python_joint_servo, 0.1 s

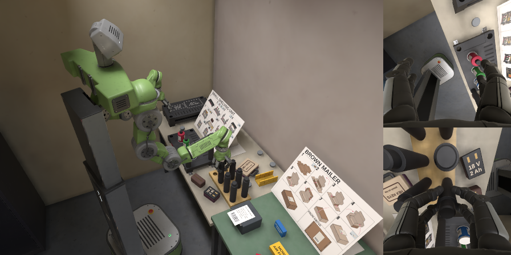R joints 15 -11 40 75 48 -131 -131, 457 -295 876, 0 0 -100, -96 26 0, 12, tips 19 -14 146, 18 14 146, -18 15 146, -18 -15 146. L joints 15 -34 83 65 117 151 -118, 421 288 1000, 0 0 -100, 77 -64 0, 126, tips 18 74 147, 18 -74 147, -18 -74 147, -18 74 147. Torso joints 795. Base. Camera -321 -1036 2022, 48 62 -62, 78 -63 -3
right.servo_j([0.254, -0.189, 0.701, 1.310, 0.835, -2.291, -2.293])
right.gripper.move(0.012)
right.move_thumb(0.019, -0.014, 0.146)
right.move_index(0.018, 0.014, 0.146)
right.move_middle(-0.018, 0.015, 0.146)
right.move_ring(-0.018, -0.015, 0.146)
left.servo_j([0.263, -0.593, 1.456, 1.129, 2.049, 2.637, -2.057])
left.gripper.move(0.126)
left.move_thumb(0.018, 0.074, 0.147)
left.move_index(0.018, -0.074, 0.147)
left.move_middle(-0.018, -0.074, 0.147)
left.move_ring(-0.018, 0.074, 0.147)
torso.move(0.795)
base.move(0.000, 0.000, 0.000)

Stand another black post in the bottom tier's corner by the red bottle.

right.servo_j([0.252, -0.206, 0.757, 1.308, 0.882, -2.360, -2.244])
right.gripper.move(0.000)
right.move_thumb(0.019, -0.007, 0.143)
right.move_index(0.018, 0.004, 0.142)
right.move_middle(-0.018, 0.004, 0.142)
right.move_ring(-0.018, -0.003, 0.142)
